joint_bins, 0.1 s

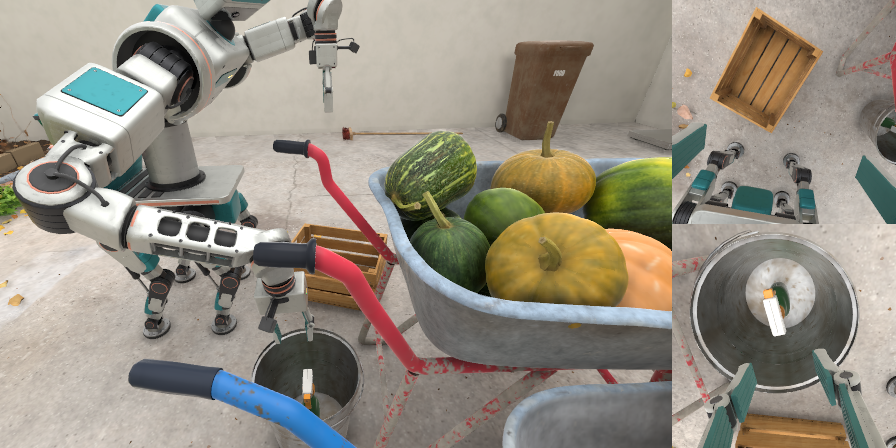R joints 10 65 12 101 95 -77 -66, 459 -575 397, 6 16 -99, -100 1 -6, 62. L joints 153 9 -87 98 144 -113 128, 571 -23 794, 0 0 -100, 0 -100 0, 144. Torso joints 25. Camera 540 -1114 1001, 4 86 -50, 100 -6 -2

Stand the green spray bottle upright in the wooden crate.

143 123 114 118 125 129 123 109 128 128 128 128 128 128 128 255 128
